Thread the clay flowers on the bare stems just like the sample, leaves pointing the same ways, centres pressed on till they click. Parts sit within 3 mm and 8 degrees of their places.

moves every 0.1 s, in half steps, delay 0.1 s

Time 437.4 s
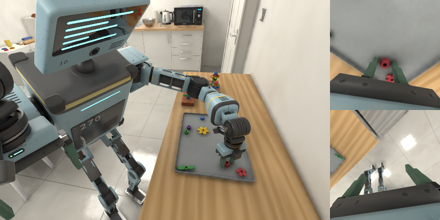C535 R441573293501600500436500423110e364518296 L562660365500600500594500533040e537600438

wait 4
L500500500500500500496
hold
hold
L499472513500500500508
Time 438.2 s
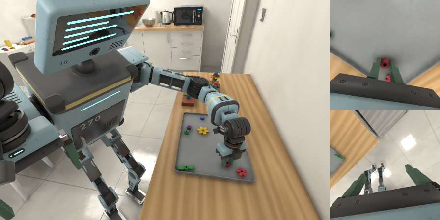C535 R441573293501600500436500423110e364518296 L562660365500600500594500533026e537600438

L496444530
L489440561
L485456591
L484466605
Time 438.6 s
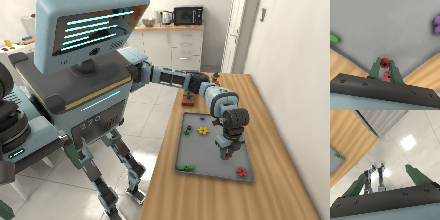C535 R441573293501600500436500423110e364518296 L560650374501600500594499533026e538596451

L483470608501502502500
L481474608e485474607
L478476607
L481474608
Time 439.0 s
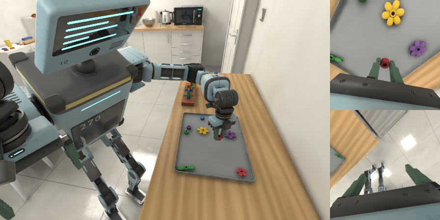C535 R441573293501600500436500423110e364519296 L556644397500600500595500532026e535591474

L481472610
L481474610
L481474608
L483474608
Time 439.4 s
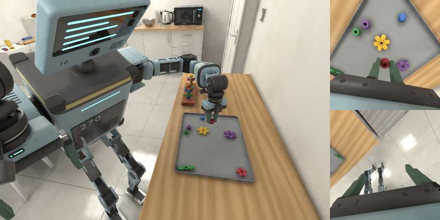C535 R441573293501600500436500423110e364519296 L552638420500600500595500532026e526585496

L482474606
L481474608
L481472608500502500508
L483472608
